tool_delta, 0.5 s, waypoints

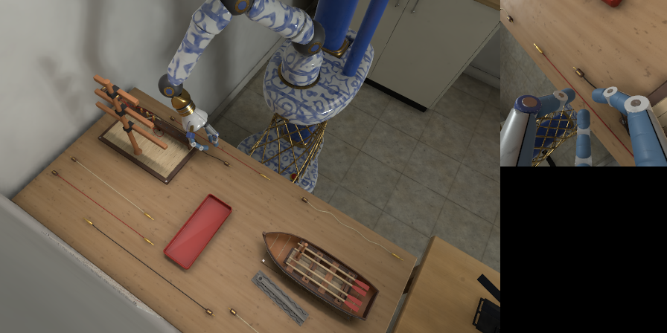R -81 1061 652, 46 84 -29, -76 54 35, 26, tips 0 -21 147, 18 11 146, -18 10 146. Base. Camera 1152, 5 88 47, 100 -6 0

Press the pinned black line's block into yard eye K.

R504495520504501511501t500500500i500500500m499500500 B500500500
